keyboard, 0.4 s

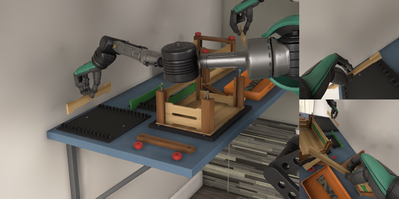R 337 430 1875, 0 100 -1, -99 1 14, 2, tips 14 37 124, 23 54 125, 6 55 125, -10 39 58, -22 42 51. L -223 568 1610, -7 100 4, 84 8 -54, 3, tips 15 -37 124, 24 -54 126, 7 -55 126, -9 -38 59, -21 -40 55. Base. Camera 667, -1 35 94, 100 3 0

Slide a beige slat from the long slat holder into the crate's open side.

R> x2 L> d18 r81 s2 x3
